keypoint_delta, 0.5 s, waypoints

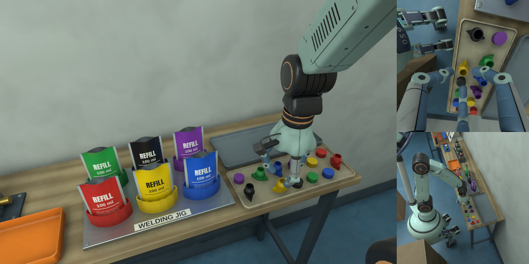R 185 455 425, 0 100 -1, 3 1 100, 40, tips 0 -28 146, 25 14 147, -24 14 147. Camera 523, -3 61 79, 100 4 0

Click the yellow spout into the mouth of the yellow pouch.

R500528500500500516499500485t500509500i492495500m507496500
